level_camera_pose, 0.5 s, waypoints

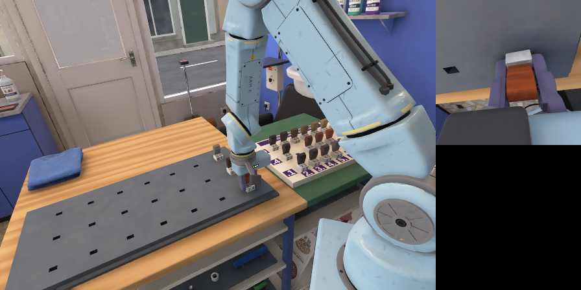R 30 456 578, 0 100 0, 90 0 44, 25. Base. Camera 495, -5 48 88, 99 10 0
R508614395500600500590500544025 B500500500

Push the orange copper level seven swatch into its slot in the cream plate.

R509599396500600500590500544000
